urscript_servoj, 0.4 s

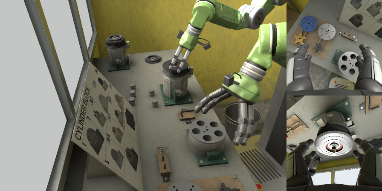R joints -16 -26 78 63 119 123 93, 521 -150 176, 32 -23 -92, 58 81 0, 107, tips 19 -62 147, 18 61 147, -18 62 147, -18 -62 147. L joints 10 -12 54 81 145 109 -123, 592 289 199, 54 9 -84, 21 -98 3, 126, tips 18 74 147, 18 -74 147, -18 -74 147, -18 74 147. Torso joints 773. Base. Camera 899 689 637, -19 -80 -57, -96 29 -8
servoj([-0.2811, -0.4519, 1.3581, 1.0966, 2.0796, 2.1522, 1.6310]) # right
rq_move(39) # right
set_thumb([0.019, -0.062, 0.147]) # right
set_index([0.018, 0.061, 0.147]) # right
set_middle([-0.018, 0.062, 0.147]) # right
set_ring([-0.018, -0.062, 0.147]) # right
servoj([0.1794, -0.2067, 0.9422, 1.4123, 2.5317, 1.9083, -2.1397]) # left
rq_move(0) # left
set_thumb([0.018, 0.074, 0.147]) # left
set_index([0.018, -0.074, 0.147]) # left
set_middle([-0.018, -0.074, 0.147]) # left
set_ring([-0.018, 0.074, 0.147]) # left
set_torso([0.773])
set_base([0.000, 0.000, 0.0000])

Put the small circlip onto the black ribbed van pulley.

servoj([-0.1426, -0.4100, 1.4900, 1.0534, 1.9940, 2.3960, 1.5175]) # right
rq_move(88) # right
set_thumb([0.019, -0.052, 0.147]) # right
set_index([0.018, 0.044, 0.147]) # right
set_middle([-0.018, 0.045, 0.147]) # right
set_ring([-0.018, -0.045, 0.147]) # right
servoj([0.1782, -0.2034, 0.9497, 1.4095, 2.5248, 1.9200, -2.1448]) # left
set_torso([0.770])
set_base([0.000, 0.000, 0.0001])
